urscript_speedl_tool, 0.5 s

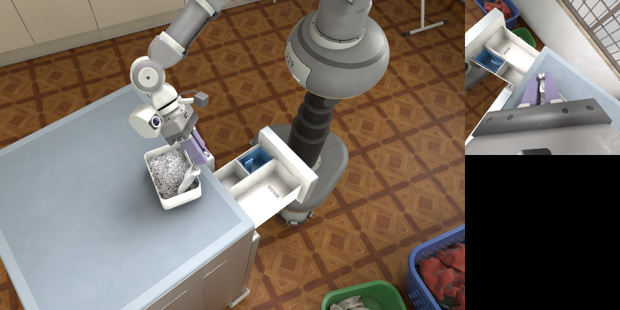R -54 767 465, 50 75 -44, -20 -40 -90, 14. Camera 1021, 2 85 52, 100 -2 0

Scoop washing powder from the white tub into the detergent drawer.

speedl(in_tool([-0.029, -0.062, -0.033, 0.11, -0.14, -0.17]), a=5)
rq_move(255)
